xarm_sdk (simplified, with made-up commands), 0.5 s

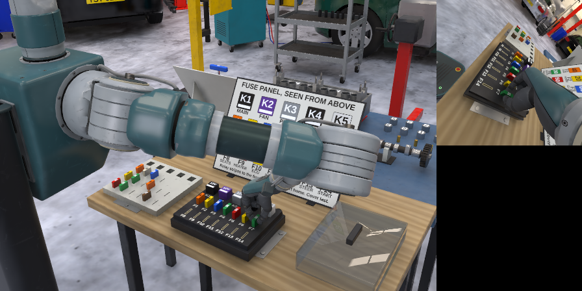R 417 -192 915, 0 2 -100, 5 100 2, 0, tips 15 37 123, 17 59 126, 7 45 63, -10 43 56, -22 41 51. Base. Camera -364 -674 1610, 70 53 -47, 59 -81 -4
arm.set_servo_cartesian([417.0, -192.0, 915.1, 179.0, -0.1, 176.9])
arm.set_gripper_position(2)
arm.move_thumb(15.4, 36.9, 123.1)
arm.move_index(16.8, 58.9, 126.1)
arm.move_middle(6.8, 45.3, 63.1)
arm.move_ring(-9.7, 42.9, 55.9)
arm.move_little(-22.2, 41.4, 50.8)
base.move(0.0, 0.0, 0.0)

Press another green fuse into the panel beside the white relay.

arm.set_servo_cartesian([411.8, -133.8, 947.9, 179.1, 0.0, 176.9])
arm.set_gripper_position(44)
arm.move_thumb(15.4, 33.9, 123.1)
arm.move_index(15.4, 61.3, 125.4)
arm.move_middle(6.8, 46.3, 67.1)
arm.move_ring(-9.7, 41.9, 57.9)
arm.move_little(-22.2, 40.4, 51.8)
base.move(0.0, -0.1, 0.0)
